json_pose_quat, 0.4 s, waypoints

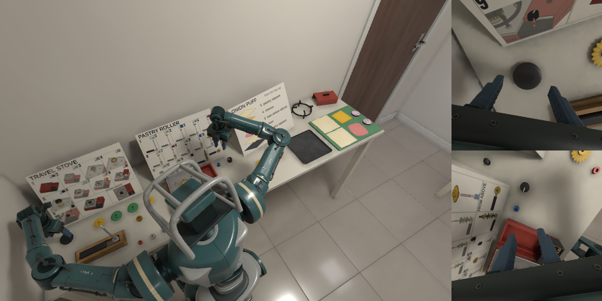R 380 -352 202, 0 0 -100, -92 -39 0, 35. L 569 470 58, 1 0 -100, -67 -74 -1, 75. Base. Camera -271 109 1101, 52 -39 -76, -65 -76 -5
{"right": {"position": [0.380, -0.352, 0.202], "rotation": [0.001, -0.835, 0.551, 0.002], "gripper": 0.035}, "left": {"position": [0.569, 0.470, 0.058], "rotation": [0.001, -0.932, 0.362, -0.005], "gripper": 0.075}, "base": [0.000, 0.000, 0.000]}

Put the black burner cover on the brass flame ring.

{"right": {"position": [0.380, -0.353, 0.201], "rotation": [0.002, -0.833, 0.553, 0.001]}, "left": {"position": [0.569, 0.469, 0.014], "rotation": [0.001, -0.931, 0.365, -0.004]}}
